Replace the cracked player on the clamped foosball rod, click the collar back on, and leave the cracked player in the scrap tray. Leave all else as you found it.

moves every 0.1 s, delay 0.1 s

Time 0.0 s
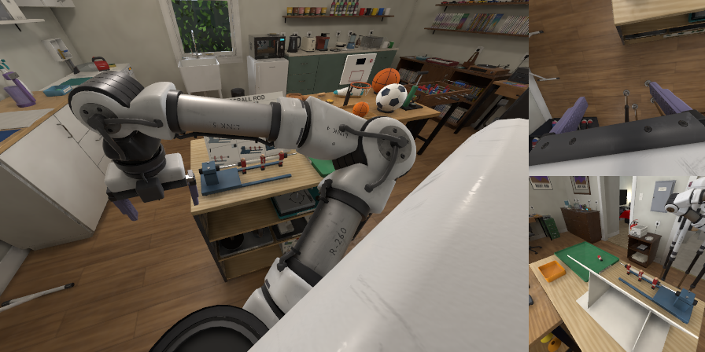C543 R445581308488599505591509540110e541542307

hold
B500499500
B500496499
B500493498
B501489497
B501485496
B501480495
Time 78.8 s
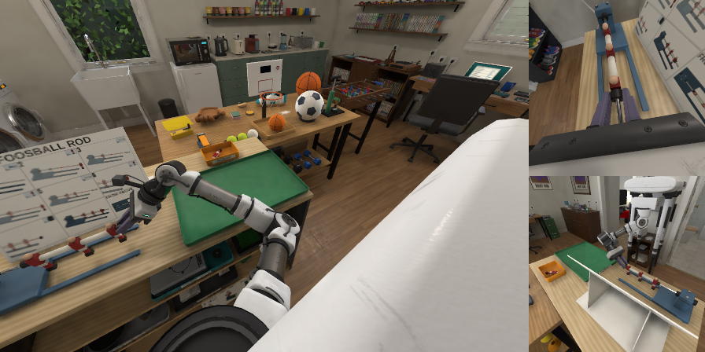C543 R392619318429558460451500587020e513623319

hold
hold
R501500500500500500500 B500500500
hold
hold
hold
R500500500
hold
hold
hold
R500500500500500500522
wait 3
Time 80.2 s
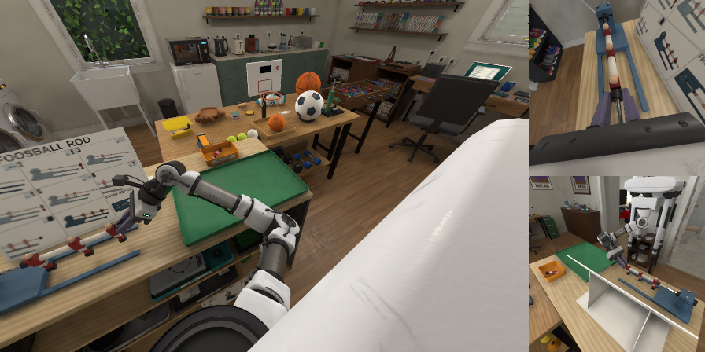C543 R392619318429558459450500587020e513624319

hold
hold
R501499501
R506494503
R512487507500501499500
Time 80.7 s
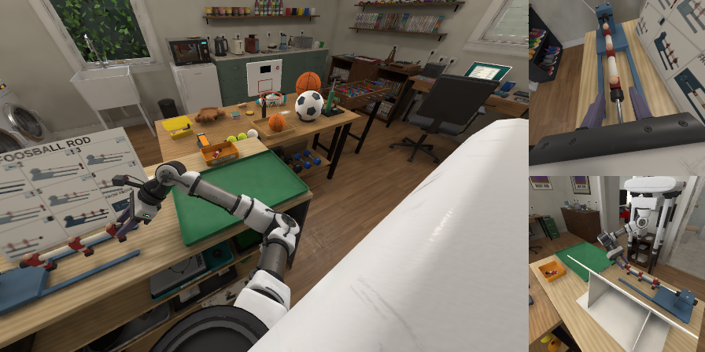C543 R392619318429558459450500587042e513623319

R519475511
R523465513
R526460515
R525462514
R519471511
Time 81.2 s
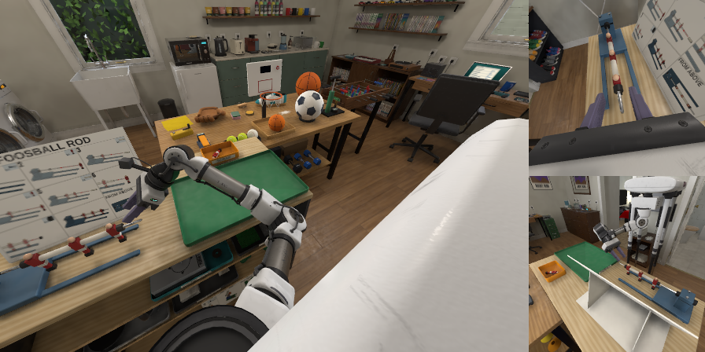C543 R401606323429558460451500587042e518616321

R512482506
R505492503
R502498501
hold
hold
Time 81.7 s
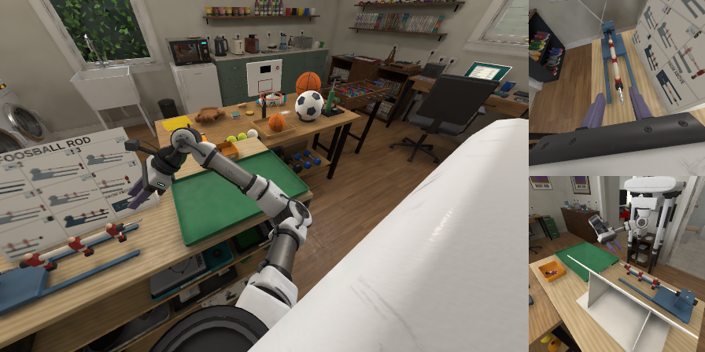C543 R407597327429558460451500587042e520612322

hold
hold
hold
hold
hold
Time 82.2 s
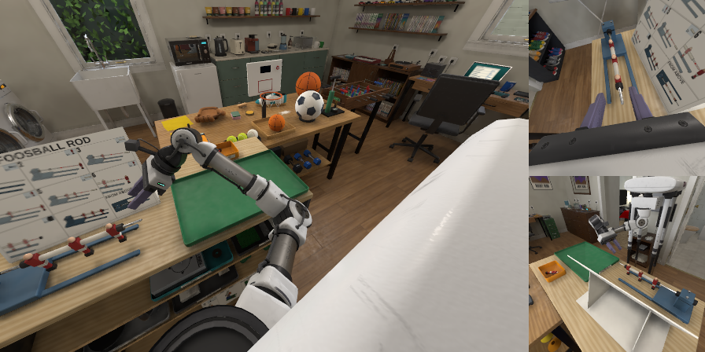C543 R407597327429558460451500587042e520612322

hold
hold
hold
hold
hold
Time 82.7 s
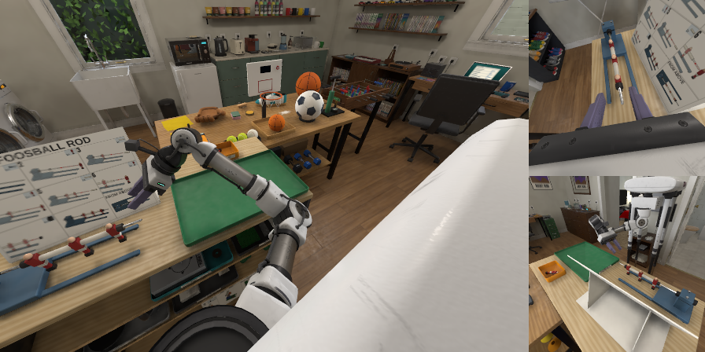C543 R407597327429558460451500587042e520612322

done
